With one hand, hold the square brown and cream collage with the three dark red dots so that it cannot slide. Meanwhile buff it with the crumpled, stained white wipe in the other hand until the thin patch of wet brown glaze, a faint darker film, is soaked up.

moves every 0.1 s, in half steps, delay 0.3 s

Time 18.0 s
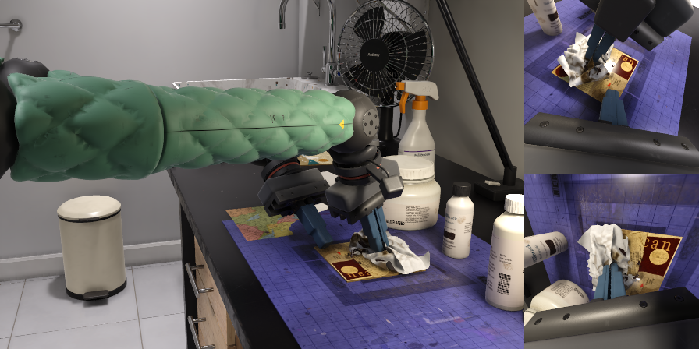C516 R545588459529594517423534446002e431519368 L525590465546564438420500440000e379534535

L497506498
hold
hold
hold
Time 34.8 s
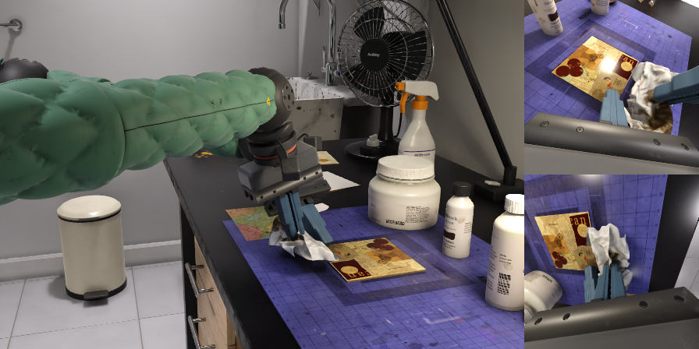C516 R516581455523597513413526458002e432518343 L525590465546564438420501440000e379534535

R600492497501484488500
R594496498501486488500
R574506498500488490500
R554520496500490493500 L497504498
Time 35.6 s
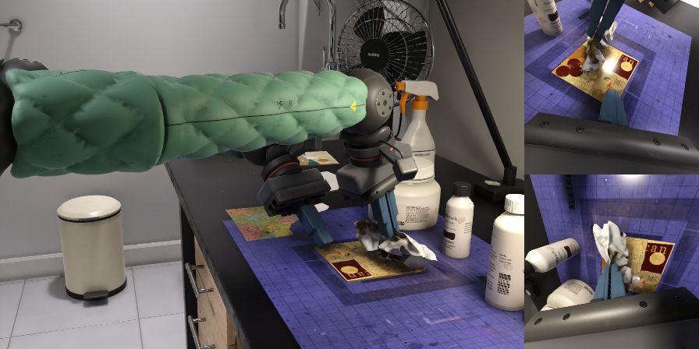C516 R550583455528594518422533447002e431520370 L525590465546564438420500440000e379534535

R494518498
R494506498
hold
R496496499
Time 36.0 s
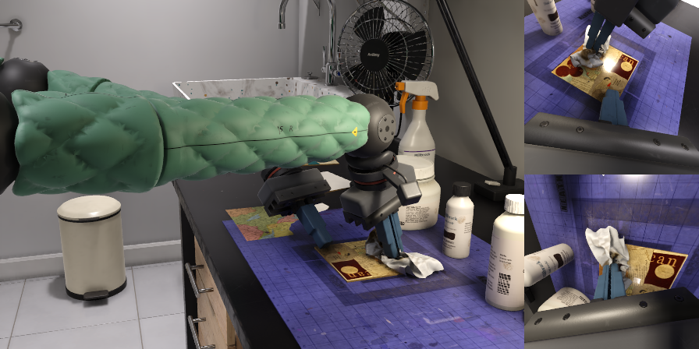C516 R550590455529594518423534447002e431524371 L525590465546564438420500440000e379534535

hold
L498506499
hold
hold
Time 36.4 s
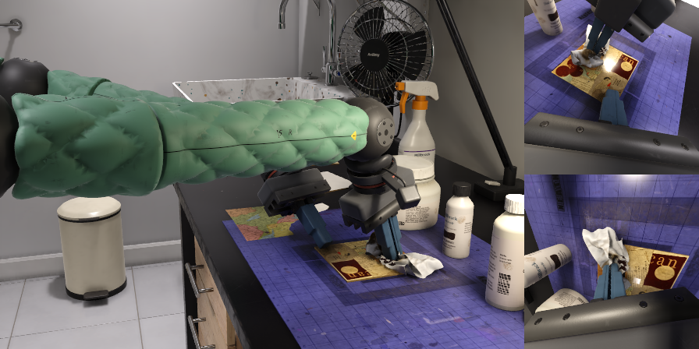C516 R550590455529594518423534447002e430524371 L525590465546564438420500440000e379534535

hold
hold
hold
hold
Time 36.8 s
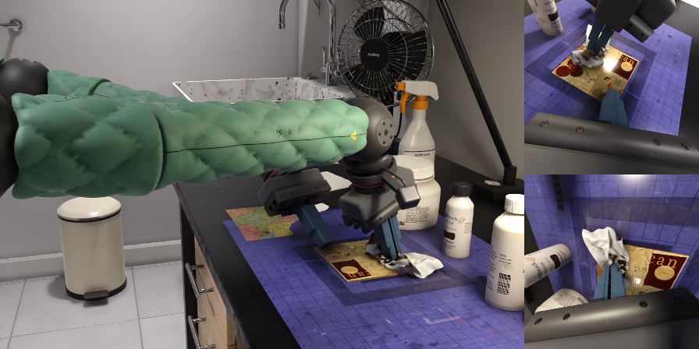C516 R550590455529594518423534447002e430524371 L526590465546564438420500440000e379534535

hold
R497496498
R498498499
R497498500
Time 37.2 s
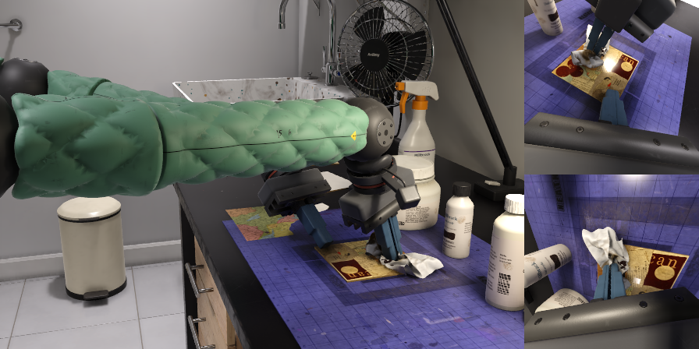C516 R550590455529594518423534447002e430524371 L526590465546564438420500440000e379534535

hold
R493498503
R490498500
R490498498
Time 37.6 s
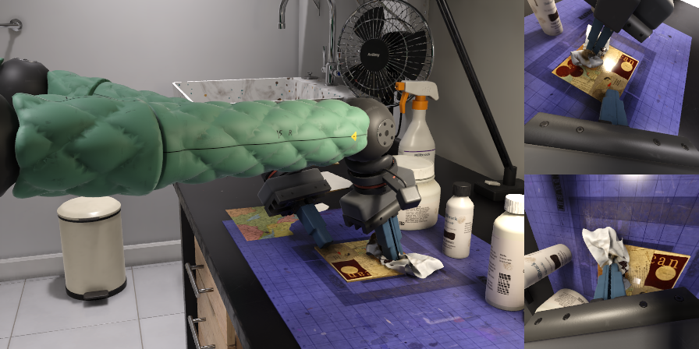C516 R550590455529594518423534447002e430524372 L526590465546564438420500440000e379534535

R493498493
R495498489
R500498490
R503498492
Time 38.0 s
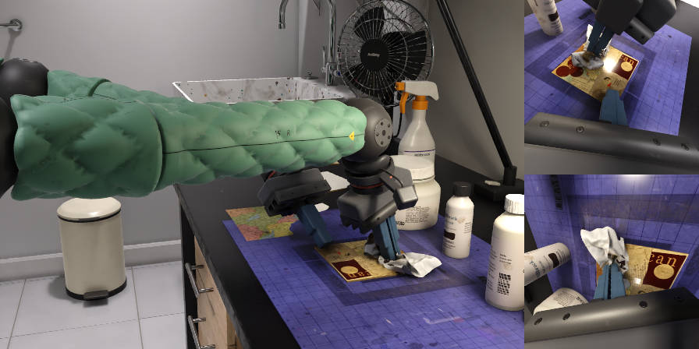C516 R549590455529594518423534447002e431524370 L526590465546564438420500440000e379534535

R505498496
R504498501
R501498506
R497498508
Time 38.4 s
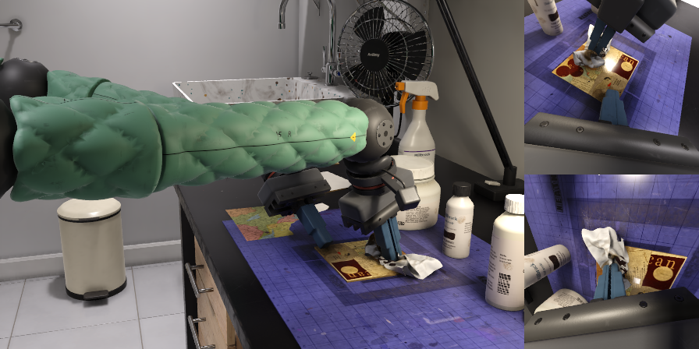C516 R550590454529594518423534447002e430524371 L526590465546564438420501440000e379534535

R493498507
R487498505
R486498500
R486498495
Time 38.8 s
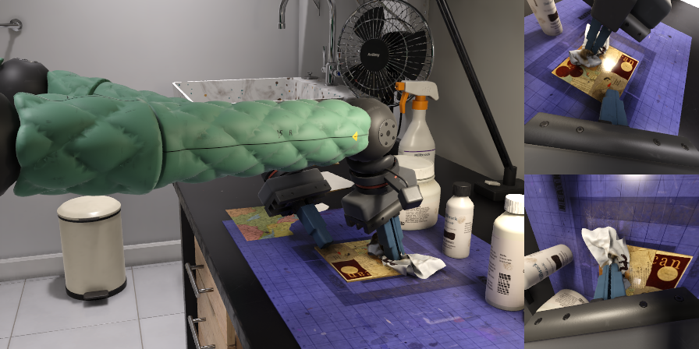C516 R551590456529594518423534447002e430524373 L526590465546564438420500440000e379534535

R491498491
R495498487
R500498486
R505498489
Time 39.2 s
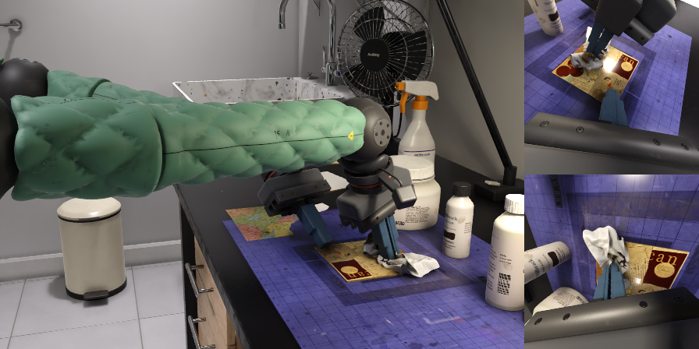C516 R549590456529594518423534447002e431525370 L526590465546564438420500440000e379534535

R508498496
R509498501
R503498507 L497504500
R495498511
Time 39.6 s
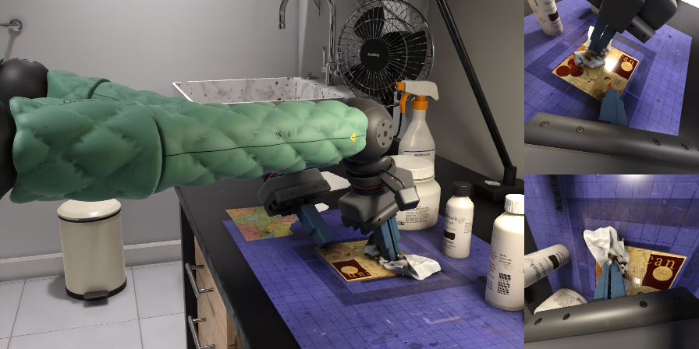C516 R550590454529594518423534447002e430525371 L526590465546564438420501440000e379534535

R491498509 L497506498
R487498505
R483498500 L497504498
R485498494
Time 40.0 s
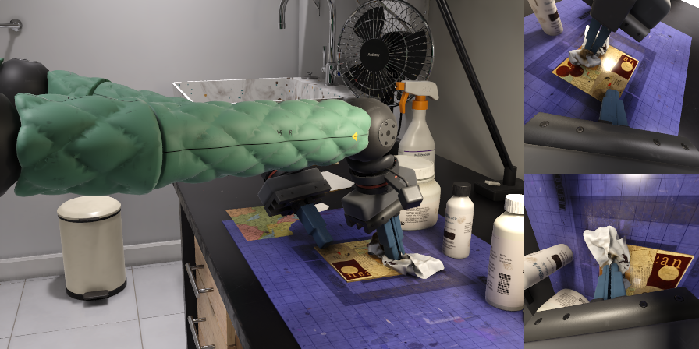C516 R551590456529594518423534447002e430524374 L526590465546564438420500440000e379534535

R491498489 L498506499
R496498485
R501496484
R506496487 L497504498
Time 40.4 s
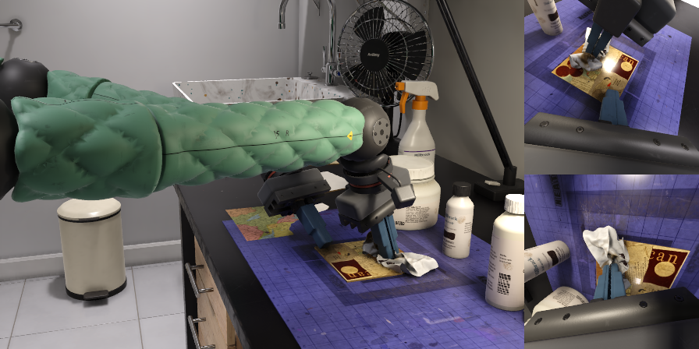C516 R549590456529594518423534447002e430525370 L526590465546564438420500440000e379534535

R508498496
R508498503 L497506500
R505496511
R498496513
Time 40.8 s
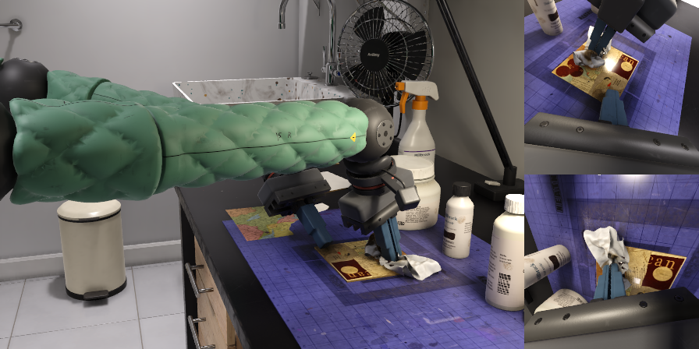C516 R550590454529594518423534447002e430525371 L525590465546564438420500440000e379534535

R492498511
R486498510 L497506498
R483498507500498500500 L498504496
R480498501
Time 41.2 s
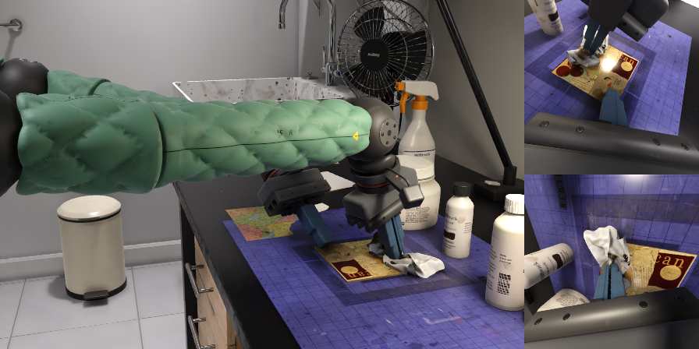C516 R551590456529594518423534447002e430525375 L525590465546564438420500440000e379534535

R484498491 L498506499
R488498486
R491498484
R497498483
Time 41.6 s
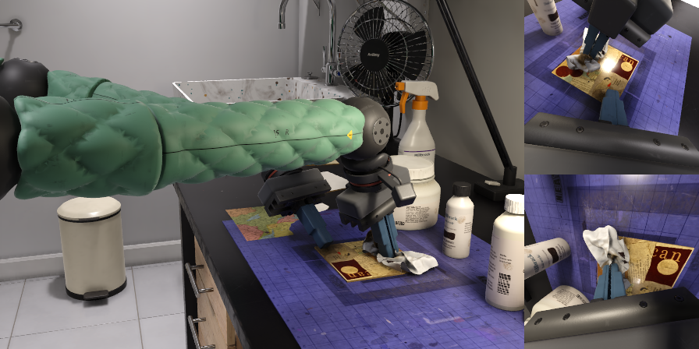C516 R549590457529594518423534446002e430525371 L526590465546564438420500440000e379534535

R503498485 L497506498
R508498489
R507498493
hold
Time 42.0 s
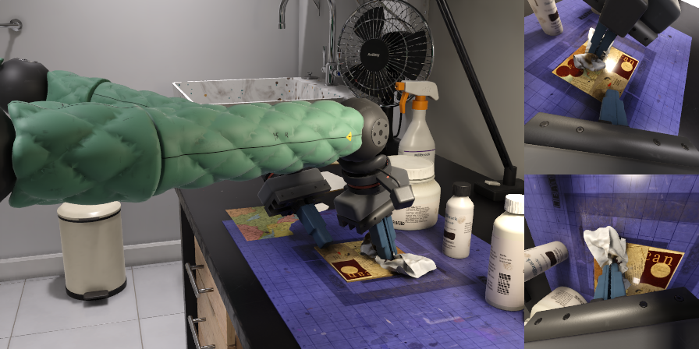C516 R549590455529594518423534446002e431526369 L525590465546564438420501440000e379534535

hold
hold
R498498496
hold
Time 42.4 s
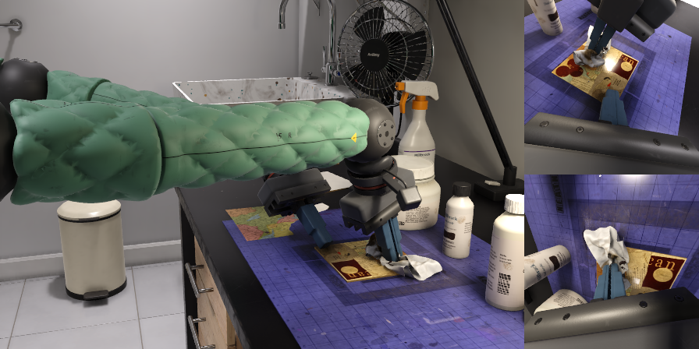C516 R550590454529594518423534446002e430525370 L525590465546564438420500440000e379534535

hold
hold
hold
hold
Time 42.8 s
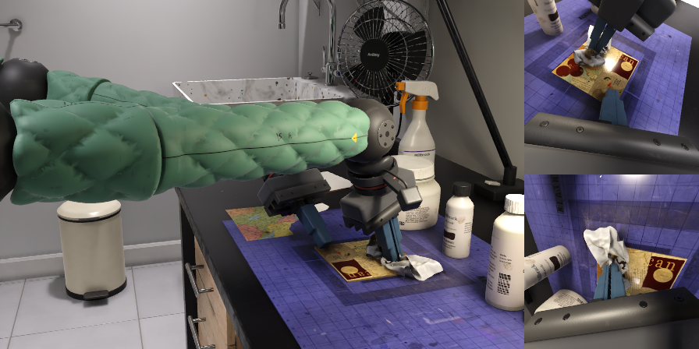C516 R550590454529594518423534446002e430525370 L525590465546564438420500440000e379534535

hold
hold
hold
hold
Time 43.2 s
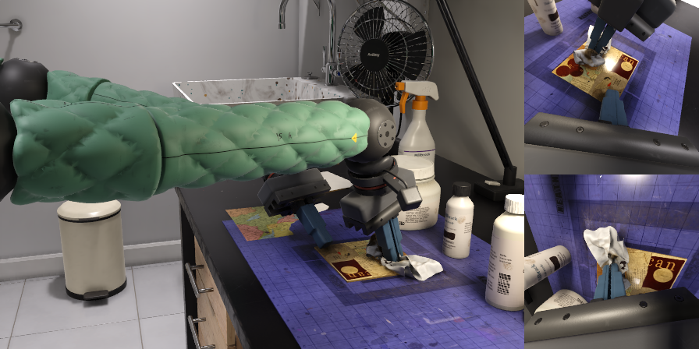C516 R550590454529594518423534446002e430525370 L525590465546564438420500440000e379534535

hold
R497494498
R497476498
R491456499
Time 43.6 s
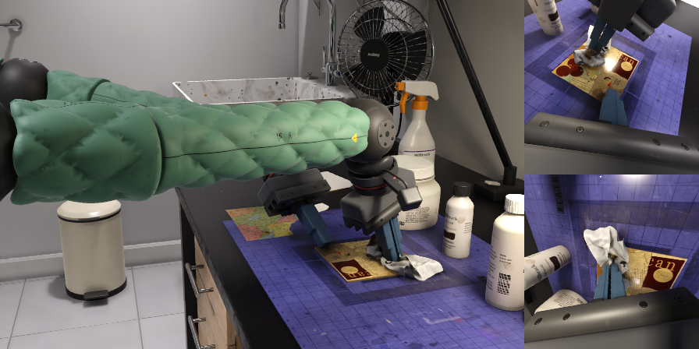C516 R550590454529594518423534446002e430525370 L525590465546564438420500440000e379534535

R467448501500504500500
R438456501500508503500 L497504498
R414474501501508506500e505504445
R403492503500508507500e501508450
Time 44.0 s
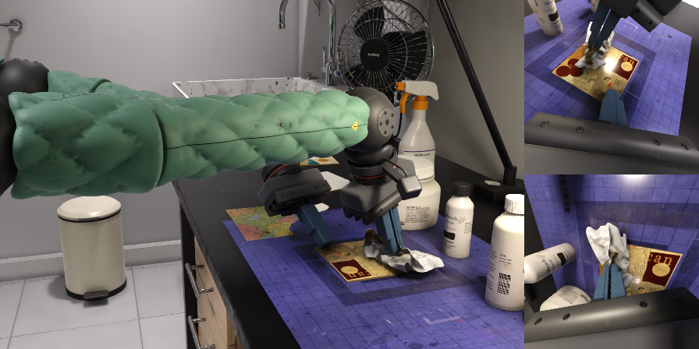C516 R548584454529594517422534447002e431523366 L526590465546564438420500440000e379534535

R399504505500510507500e500512458
R401506506500510507500
R403504506500510507500 L497506500
R408504506500510507500
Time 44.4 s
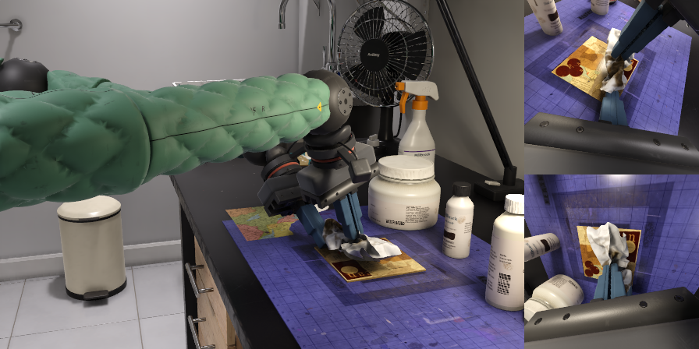C516 R529581455527595515418531452002e432522349 L525590465546564438420500440000e379534535

R426502504498508506500
R447502502499504504500
R473500500500502503500
L498506499
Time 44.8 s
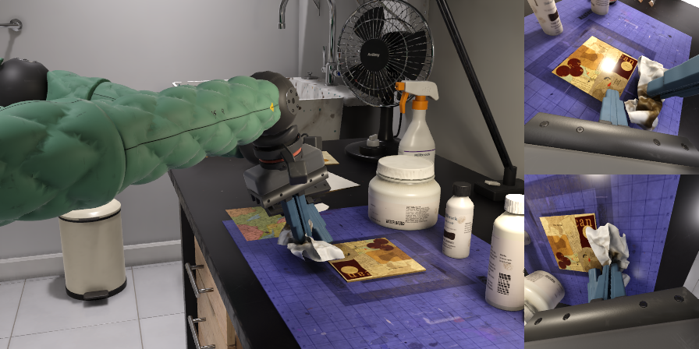C516 R511583456524596513414528458002e431524340 L525590465546564438420501440000e379534535

hold
hold
hold
hold
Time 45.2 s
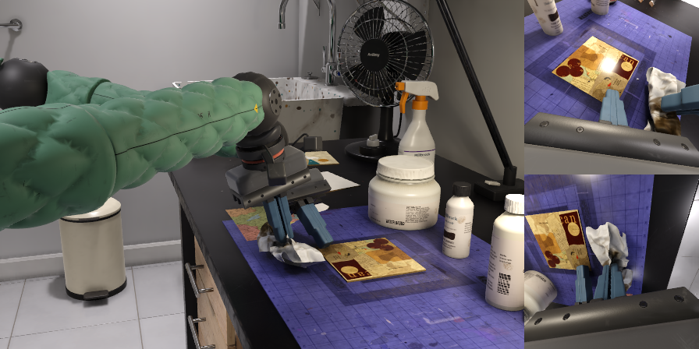C516 R508583456523596513413526459002e431525339 L526590465546564438420501440000e379534535

hold
R499498502
hold
L496504499
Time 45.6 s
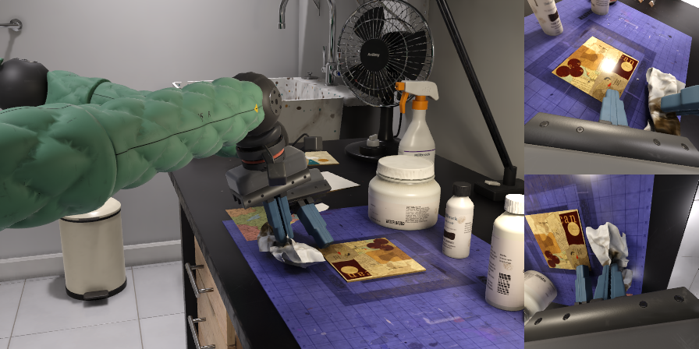C516 R508583456523596513413526459002e431525339 L526590465546564438420501440000e379534535

hold
hold
L498498499
R497498500 L497490500
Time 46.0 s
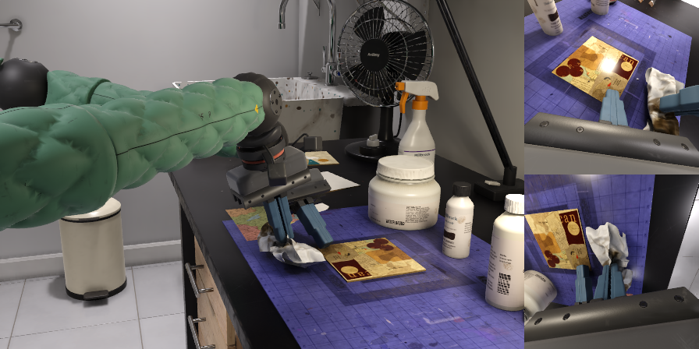C516 R508583456523596513413526459002e431525339 L525590465546564438420500440000e379534535

R497510500 L491474506
R496524499499500502500 L483456517500500500514
R496530499 L477436530
R496526499500500500540e500520524 L471424538500500500530
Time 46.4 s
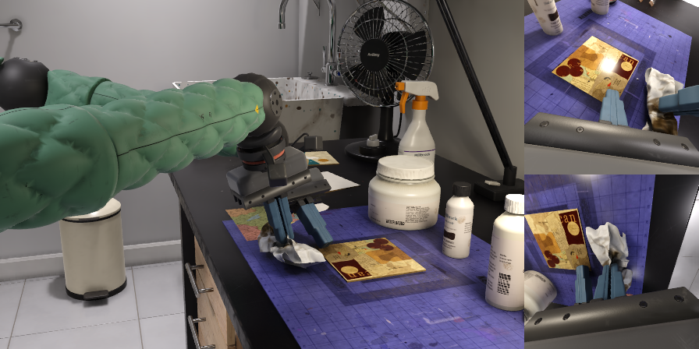C516 R509584456523596513413526459002e431526339 L525589465546564439420500440000e379533536

R496514499500500500540e499512519 L469418537
R498504499500500500540 L469416537500500500522
R498498499500500500525 L471420534
L474424533500500500510
